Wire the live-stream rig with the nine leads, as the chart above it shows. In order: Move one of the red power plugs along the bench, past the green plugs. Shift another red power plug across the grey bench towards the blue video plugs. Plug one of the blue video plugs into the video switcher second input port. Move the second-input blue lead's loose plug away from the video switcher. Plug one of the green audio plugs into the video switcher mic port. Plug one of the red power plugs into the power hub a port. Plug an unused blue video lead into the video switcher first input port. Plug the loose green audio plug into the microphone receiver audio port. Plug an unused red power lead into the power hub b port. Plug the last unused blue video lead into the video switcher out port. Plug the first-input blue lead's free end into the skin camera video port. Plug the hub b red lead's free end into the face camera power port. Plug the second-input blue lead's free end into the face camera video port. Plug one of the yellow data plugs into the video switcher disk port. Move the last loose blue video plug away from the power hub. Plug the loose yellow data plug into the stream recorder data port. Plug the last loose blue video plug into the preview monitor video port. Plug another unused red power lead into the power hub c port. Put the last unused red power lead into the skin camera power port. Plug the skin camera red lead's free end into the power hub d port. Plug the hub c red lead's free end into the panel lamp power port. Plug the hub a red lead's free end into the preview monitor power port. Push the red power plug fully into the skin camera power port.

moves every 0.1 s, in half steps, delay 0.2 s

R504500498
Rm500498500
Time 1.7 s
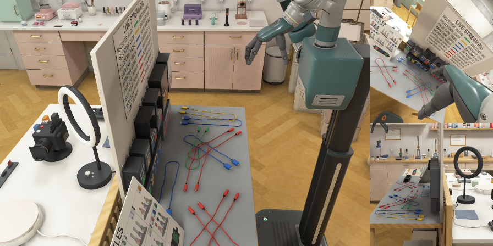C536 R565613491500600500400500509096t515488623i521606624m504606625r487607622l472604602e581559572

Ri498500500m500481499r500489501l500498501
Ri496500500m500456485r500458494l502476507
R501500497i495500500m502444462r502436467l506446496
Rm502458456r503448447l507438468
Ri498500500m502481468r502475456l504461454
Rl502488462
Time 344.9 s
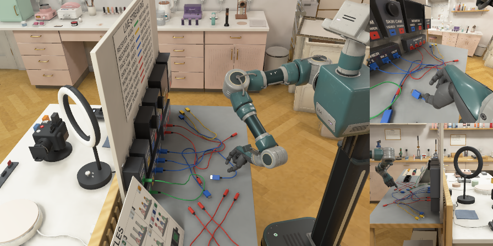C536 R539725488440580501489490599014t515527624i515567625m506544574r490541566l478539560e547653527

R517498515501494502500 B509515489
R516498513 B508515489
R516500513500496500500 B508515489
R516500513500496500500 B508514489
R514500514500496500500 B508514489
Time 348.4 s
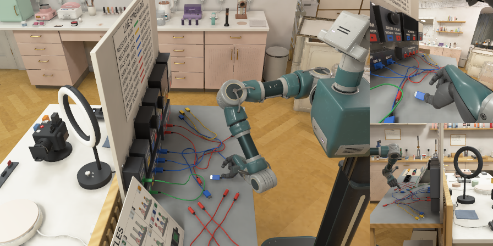C536 R534728485442575532508466594014t515527624i515567625m506544574r490541566l478539560e540650499

R498532496504504500500
R502522499
hold
hold
hold
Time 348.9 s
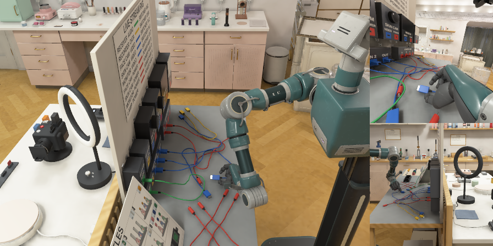C536 R531736484448571547517455587014t515527624i515567625m506544574r490541566l478539560e543656491

R499500503t500504500i500496500
R499502503
R499502503i500496500
Rt500503500i500496500
R502502499t500503500i500496500
Rt500503500i500496500
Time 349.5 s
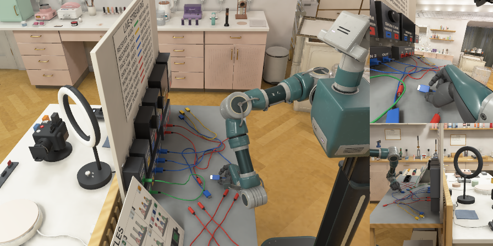C536 R530736484447571547517455588008t515530624i515564625m506544574r490541566l478539560e542656492

Rt500499500i500499500
Rt500503499i501494498m500500499r500500499l501500499
Rt500507498i501490497m500500497r500500497l501500497
R503502501i501491497
R504502505488500503500m500500497r500500497e493502525
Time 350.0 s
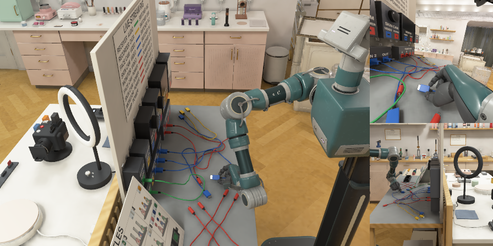C536 R530737484447571547517455588006t515532624i515562626m506544574r490541566l478539559e542656492

R503504507476500504500t500504499m500500497r500500497l501500498e485500554
R503506512469500504500m500500497l501501498e485502563
R503508512467500505500m500500497r500500497l501501498e487506568
R503508512468500507500m500500497r500500497l500500498e491512571
R503510512468500507500m500500497l500500498e492506570
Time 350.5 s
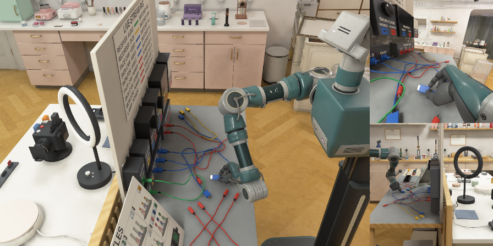C536 R531737485446575537518468593001t517536623i516559625m506544569r490540561l479539555e540656500

R503512512467500505500i501493498m500500497r500501497l500500498
R502512510469500504500
R500510506480500504500t496502500m500500497l500501499
R499510503
Ri501492498m500501498r499501499l500501499
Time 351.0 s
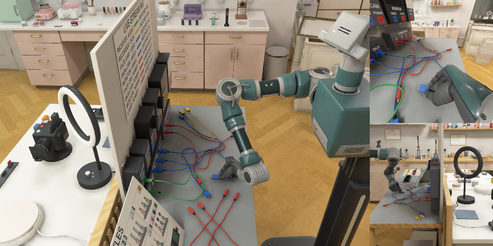C536 R531737487441580514518497598000t519537623i516560625m507544565r490541558l479540552e538655516

hold
R498508501499502498500t495501500i501493498r500501499l500501499
R499504503489502500500t495499500i501494498m500500501r500501500
R501502502482500503500t495498500i501495498m500499502r500500501l500500501
R501500502482500503500i501496499m500499503r500500502l501499502
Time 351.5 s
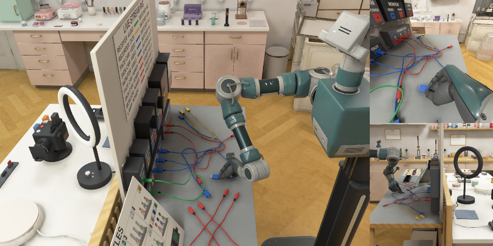C536 R531737487440580511518501598001t518537623i516560625m507545563r490542556l478541551e538655518

R502498499486500504500t498499500i500498499m500499503r500499503l501499503
Rt499500500i500499500m500500503
R503500497498500501500m500500503r500499502l500499502
Rr500500502
R502500499m500500502l500499501
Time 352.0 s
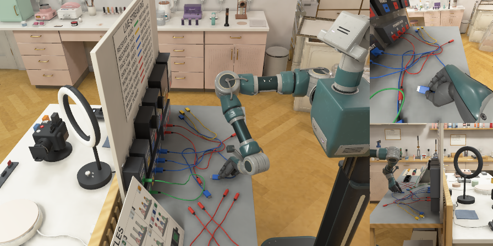C536 R531737487439579500518514597002t516534623i516559624m507544566r490542559l479541554e538653524

Rt500500501i500499500r500500501l501500501
R500496496506500498500t500499501i500501500m499500502r500499502l501500502
R501492491512500497500t499497501i499503501m499499503r500500502
R501492487518500497500t499496500i499505500m500500505r500500503l500500502
R501494487524500496500t499496500m500499503r500500502l500500502
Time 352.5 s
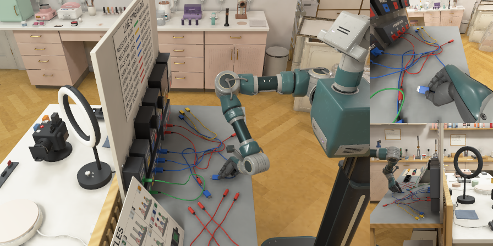C536 R531737487439579501519512597002t516534624i516559625m507544569r490541561l479540556e538653524

R501494487528500495500m500500502r500500502
R501494487532498493500t500499500m500500501r500500502l500500502
R500494485533498495500
R498494486533496495500r500499501l500499501
R498498486530496494500
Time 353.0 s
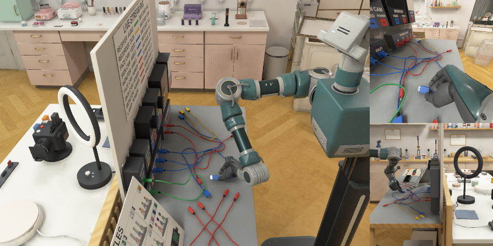C536 R531735485443580519518490598009t515530624i515563625m506543574r490541565l479540559e538655512

R498500486528496495500
R500500489516496498500
R500498494506498500500
hold
R503500501
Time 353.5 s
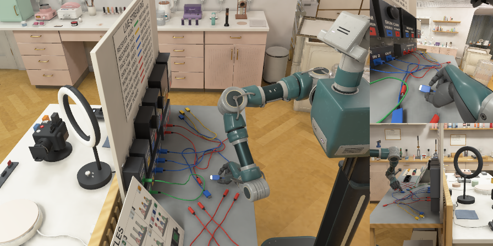C536 R530734482445575536514465593009t515530624i515564625m506543574r490540566l478539560e540656499

hold
R502504499
R500506500
R501508502
R503506503
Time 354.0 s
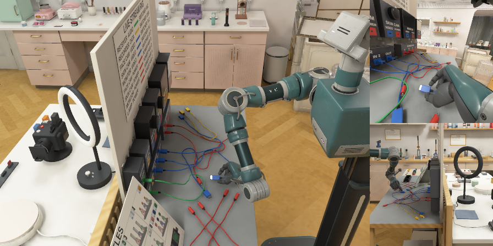C536 R530734482445575537514465593009t515530624i515564625m506543574r490540566l478539560e541656498

R505506507
R503506507
R501504508498502501500
R503502507
R503502507500504500500
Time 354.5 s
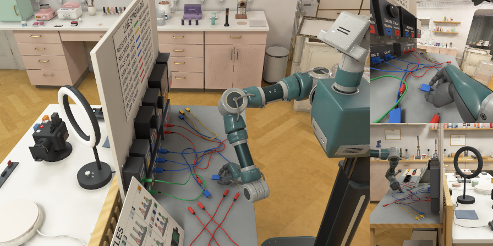C536 R530736484445575537514465593009t515530624i515564625m506543574r490540566l478539560e541657499

R503500507502506499500
R504500505500506500500
R504500505496504502500
hold
hold
